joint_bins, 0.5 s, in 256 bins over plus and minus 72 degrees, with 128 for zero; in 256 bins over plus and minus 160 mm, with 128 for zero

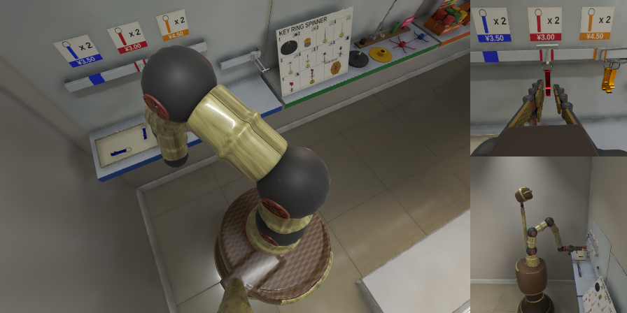R joints -17 7 50 108 32 -78 -8, 670 50 199, 97 -24 0, -24 -97 2, 22. Torso joints 155. Base. Camera 27 155 826, 36 -28 -89, -61 -79 0

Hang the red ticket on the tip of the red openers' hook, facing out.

142 117 115 146 100 171 89 43 128 128 128 128
